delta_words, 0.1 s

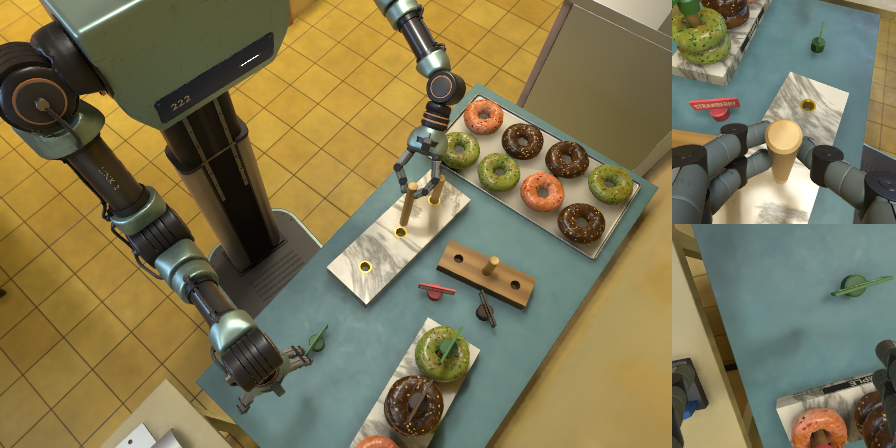R -145 961 132, 0 100 0, 76 0 65, 126, tips 0 -75 146, 12 74 147, -12 74 147. L 148 974 559, -29 67 -68, -92 0 39, 13, tips 0 16 144, 12 -14 146, -12 -15 146. Base. Camera 1190, -3 90 44, 100 3 0

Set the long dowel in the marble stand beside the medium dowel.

R right 0 tipaway 0 L left 7 down 8 near 17 tipaway 1 tipright 1 close 13t500478489i500517492m500519492 B500500500
